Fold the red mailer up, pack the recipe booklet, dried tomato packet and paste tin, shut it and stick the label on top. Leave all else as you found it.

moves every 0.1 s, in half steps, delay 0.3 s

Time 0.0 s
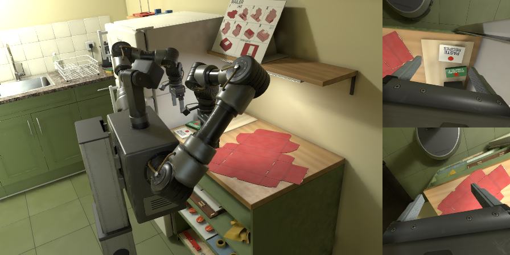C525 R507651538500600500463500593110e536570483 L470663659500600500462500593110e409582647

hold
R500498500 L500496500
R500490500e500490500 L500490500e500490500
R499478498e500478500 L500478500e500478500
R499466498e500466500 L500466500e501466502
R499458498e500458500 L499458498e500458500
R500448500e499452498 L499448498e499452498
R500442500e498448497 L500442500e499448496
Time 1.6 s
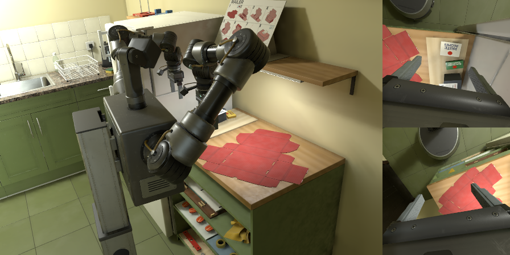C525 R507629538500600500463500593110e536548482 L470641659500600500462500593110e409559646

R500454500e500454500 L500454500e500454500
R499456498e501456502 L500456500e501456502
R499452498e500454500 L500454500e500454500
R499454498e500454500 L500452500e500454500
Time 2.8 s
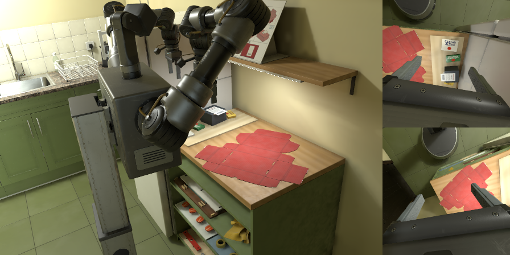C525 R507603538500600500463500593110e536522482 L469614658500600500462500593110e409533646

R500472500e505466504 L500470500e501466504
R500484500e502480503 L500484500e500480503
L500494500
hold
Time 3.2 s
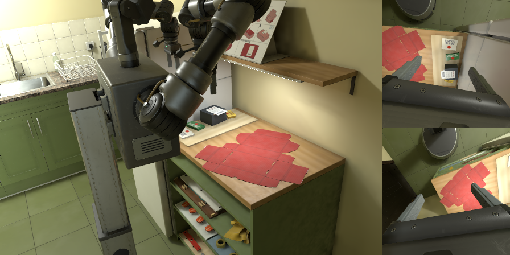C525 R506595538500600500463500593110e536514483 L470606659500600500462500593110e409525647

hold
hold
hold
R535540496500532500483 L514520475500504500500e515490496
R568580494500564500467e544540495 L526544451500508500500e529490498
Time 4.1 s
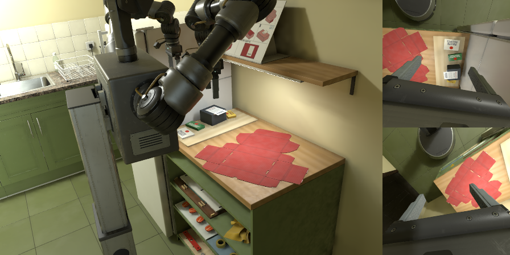C525 R516605537500600500495500600089e543519483 L473612651500600500466500594110e414523647

R588608491502586499500e557588490 L532560433499512498500
R588608491502586499482 L531558434499510498500
R590610490502586499500 L528550441499508498500
R593610490500586497493 L524540455499508498500
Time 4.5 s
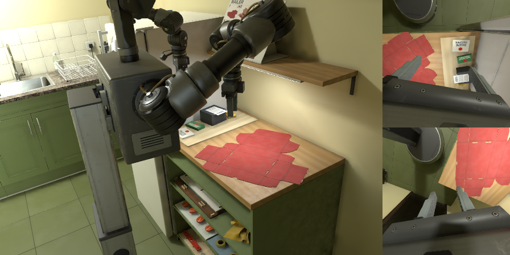C525 R534627535499600500549501587044e555535481 L480624639500600501474499597110e427524649

R593610490499586498500 L515522474
R591608492499586498493 L504508489
R588608491502586499500
R590608490500586497494
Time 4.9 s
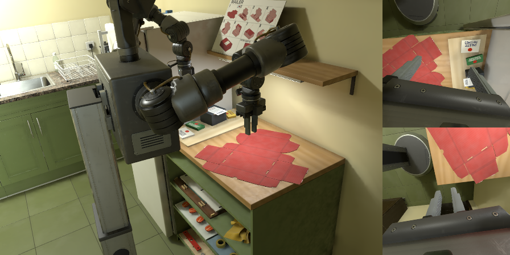C525 R551648534499600500588501547023e563553479 L485632629500600500479500598110e438525649

R592610489500586497500
R593612490500586497497
R591610492502586499500
R591608492502586499495
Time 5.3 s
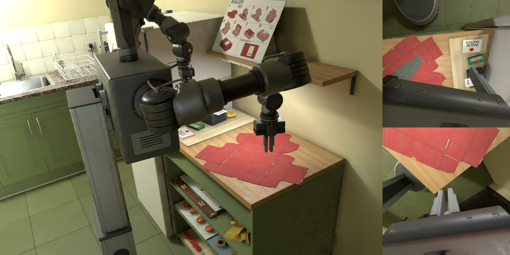C525 R568669532499600499600501492010e566572478 L484632629501600500479500598110e438526649

R578592494500574497500
R561574494500558497500
R536542498500534497500
R517516500
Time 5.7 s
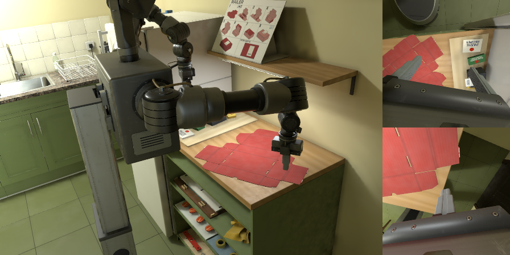C525 R584689530499600500581501441000e565590481 L485632629501600500479500598110e438526649

hold
R500498500502500499500
hold
hold
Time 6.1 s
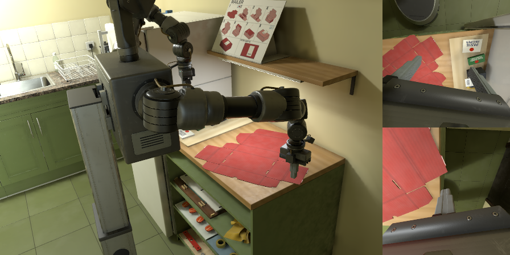C525 R589695530500600500571500430000e563595483 L485632629501600500479500598110e438526649

R501500502
hold
hold
B502500505
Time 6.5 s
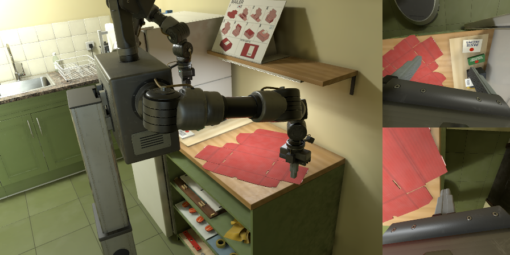C525 R589694530500600500571500430000e563595483 L485632629501600500479500598110e438526649

B506500519
B511500538
R499500506 L499502506 B516501552
B518501557
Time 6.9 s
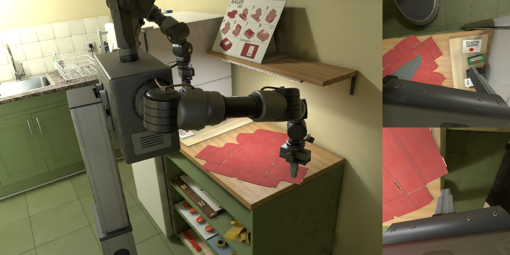C525 R589694533500600500573500431000e565595486 L483632630501600500477500597110e436526650

R498500507 B516501552
R500500500 B511500538
B505500518
R500498490 L500494490
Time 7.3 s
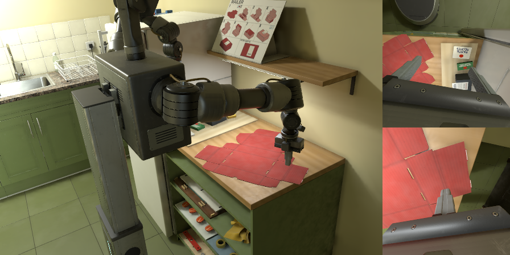C525 R589695560500600500582500443000e572595509 L469632640500600500463500593110e420526651

R502498489 L503496490
R502500496 L504498495
hold
hold
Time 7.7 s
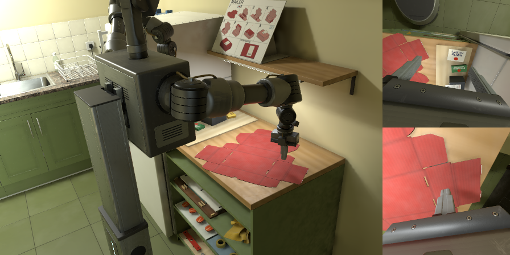C525 R588694564500600500584500446000e573595514 L466632641501600500460500591110e416526651

hold
hold
hold
hold
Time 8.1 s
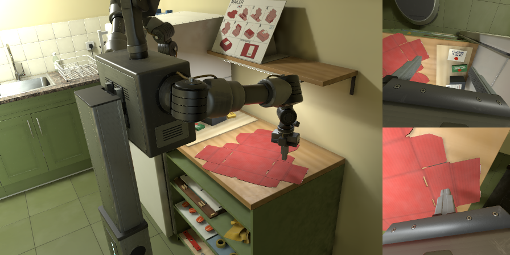C525 R588695565500600500584500446000e573595513 L466632641500600500460500592110e417526651

hold
hold
L498500501
L495500504
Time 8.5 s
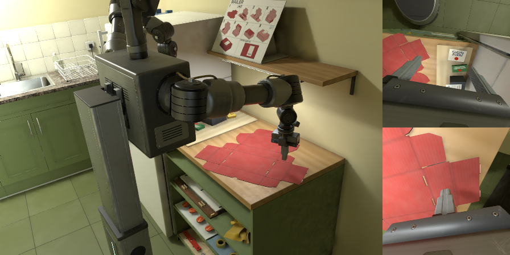C525 R589695564500600500584500446000e573595513 L466632641500600500460500592110e417526651

L489500508499502498500
L482502513e473502500
L474504519499502496500e465502496
L469506526499504496500e458504497
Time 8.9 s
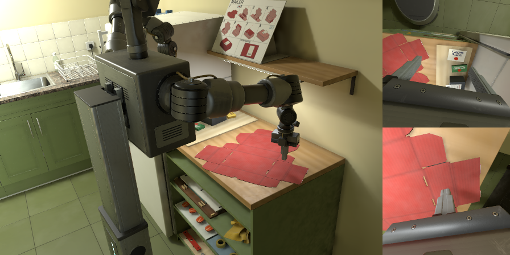C525 R589695564500600500584500446000e573595513 L465632642501600500460500592110e415526651

L465510526498506494500e447512500
L459514526496506495500e442516499
L455518524495508494500e436520498
L451524522494510492500e430526497
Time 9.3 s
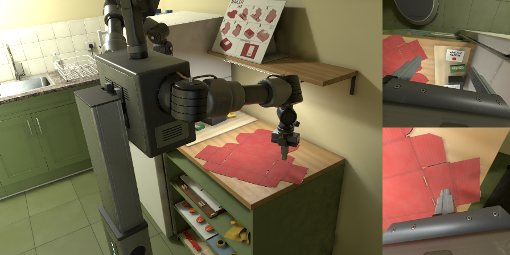C525 R589695565500600500584500446000e573595513 L460633646504600499463503593110e407527651

L450530517494512489500e425534496
L448538511493514488500e425542496
L451546504492516486500e425552496
L456554495489520486500
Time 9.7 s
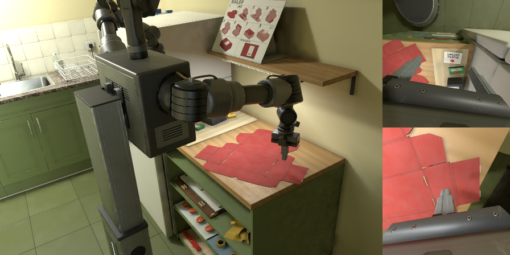C525 R589695565500600500584500446000e573595513 L451638650509599494469508595110e394532650

L461564484490524483500
L469568476488528481500e440576500
L478574464490530480500e446586501
L488578454489534478500e458592504
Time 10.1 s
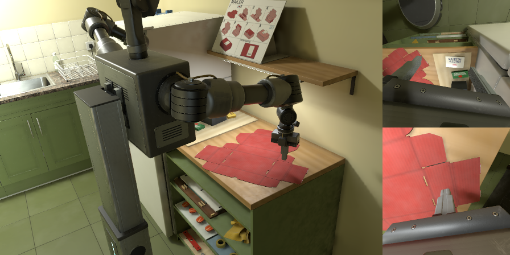C525 R588695565500600500584500446000e573595513 L442648650518597486482517597110e380543650

L496580445490538477500e471594504
L507578440490540477500e483594508
L516578431492544476500e496594511
Re500502500 L522576426494546475500e507590512
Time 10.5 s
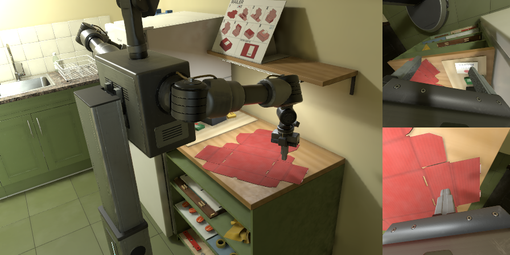C525 R588694565500600500584500446000e573595513 L439662642527593474507525597110e371560650

L525570424495548474500e518584514
L534566419495550476500e532590519
L548560414492546483500e555598524
L564550415491538494500e571604524
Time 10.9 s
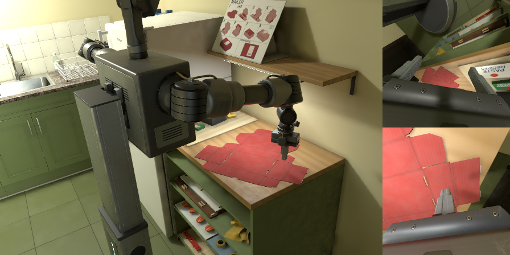C525 R588694565500600500584500446000e573595513 L443677628532586461540526588110e372578653

L568538421491528502500e579604518
L565528424491524504500e580600510
L559520428492522503500e577590502
L554514435494520502500e573580498
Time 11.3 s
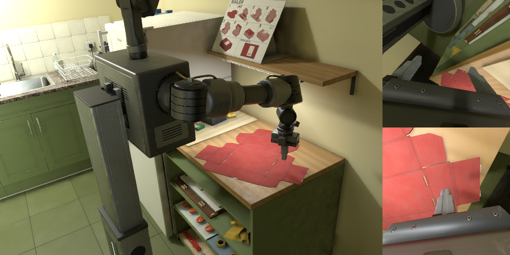C525 R588694565500600500584500446000e573595513 L454687612526581448563527573110e384597657

L549512438496518501500e570574493
L545508446498516501500e563564490
L540504453497514500500e556554488
L532502459497512500500e550544487
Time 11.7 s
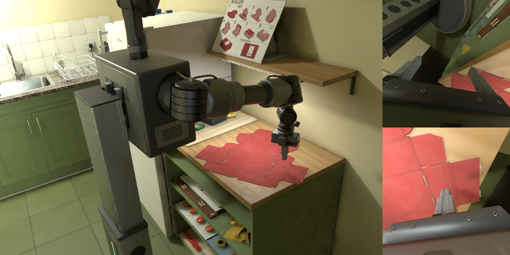C525 R588695565500600500584500446000e573595513 L464691599517579441572531562110e398613657

L524502465497510500500e540536487
L520500473500508500500e533528490
L514500482500506500500e524520492
L509500488
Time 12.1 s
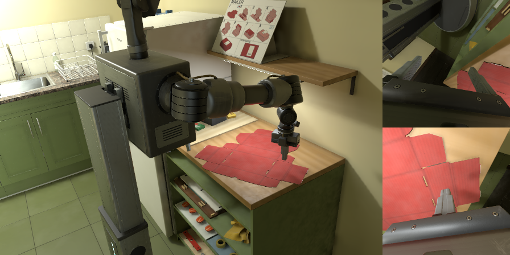C525 R589695565500600500584500446000e573595513 L471691591512578439577532555110e407622654

L504500495
hold
hold
hold
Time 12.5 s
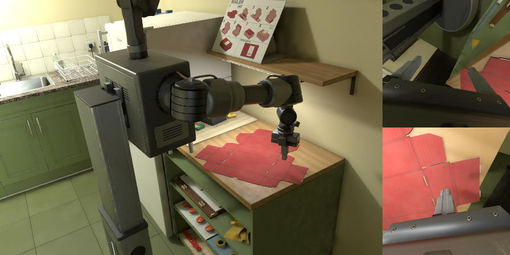C525 R589695565500600500584500446000e573595513 L473692588510578438578532553110e411625653

L538502517514530492476
L578506534530560483460e644480515
L609506546540580477460e696450518
L612506549544580479460e693422510
L608506547544580479460e682410493
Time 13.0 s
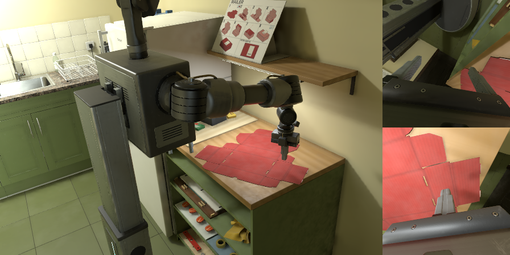C525 R588694565500600500584500446000e573595513 L476692590506581441585527546102e422625654

L604504549543580478460e668410477
L603506550545580476463e642428463
L600506547543576478463e624436455
L590506540538568481500e596454455
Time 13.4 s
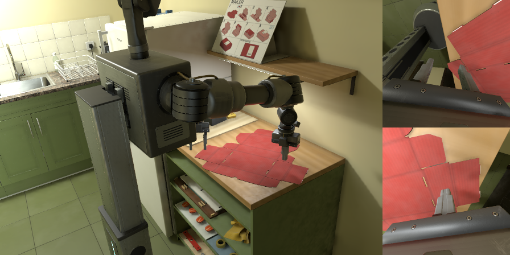C525 R589695565500600500584500446000e573595513 L497694599493594466600507499044e457609654

L572504533529554486500e566466465
L542502519517532490500
L515500506
L500500500502502499500
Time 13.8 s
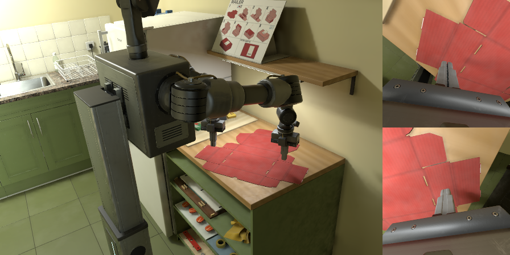C525 R589695564500600500584500446000e573595513 L517695609498600497586500450000e477599646

hold
L499500498
R503518500 L500516500
R504546505 L500546503
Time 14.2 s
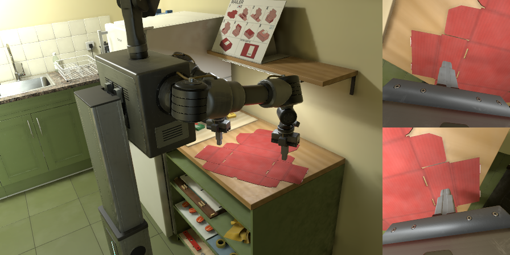C525 R588694565500600500584500446000e573595513 L519695610500600500583500445000e478599645

R502562506 L500564503
R500554507 L500556503
R501538504 L501538502
R500528500 L500526500
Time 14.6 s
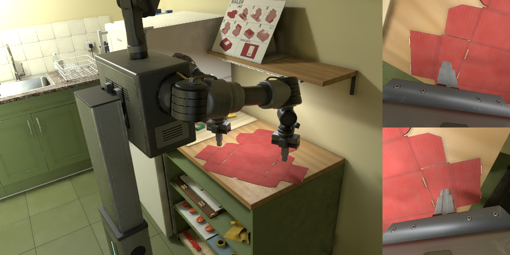C525 R589700565500600500584500446000e569600516 L519700610500600500583500445000e478603643

R502516499 L500516497
R500508497
hold
L500504500
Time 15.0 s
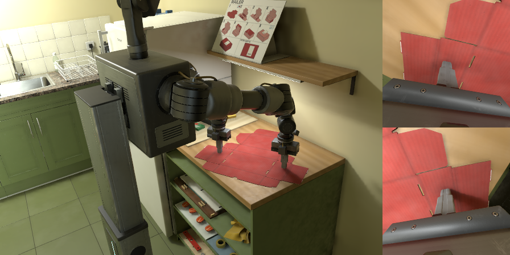C525 R589707566500600500584500446000e566605519 L520707610500600500583500445000e478607642

hold
R499504498
R490504493500504500500 L498504504500504500500
R482504486500510500500 L497504510500508500500
R469504478498514501500 L495506516500514500500
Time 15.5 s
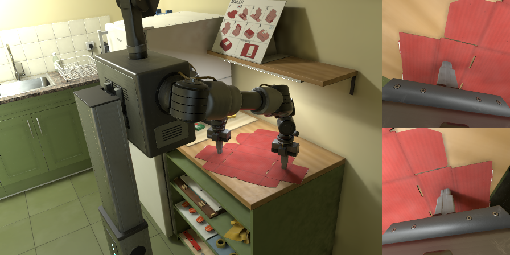C525 R589707566500600500584500446000e566605518 L520707610500600500584500445000e478607642

R465504476498518501500 L494506522500518500500
R458504474498520501500 L494506522500520500500
R457506472500520500500 L494506525500520500500
R452504473501522502500 L495506524500522500500
